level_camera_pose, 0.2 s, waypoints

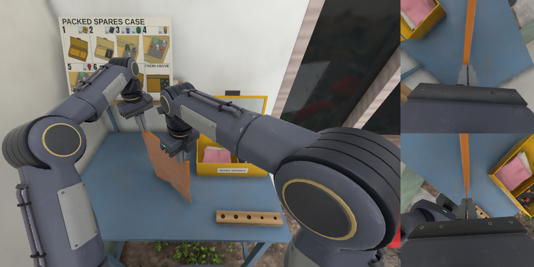R -61 421 356, -6 100 6, 68 0 73, 2. L -225 421 512, 5 100 -6, -68 -1 -73, 2. Base. Head 0 41. Camera 697, 0 66 75, 100 0 0
R485605339494600506568500573002 L444605378505600494432499427002 B500500500 E500500

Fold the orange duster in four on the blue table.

L444605378506600494432500427003
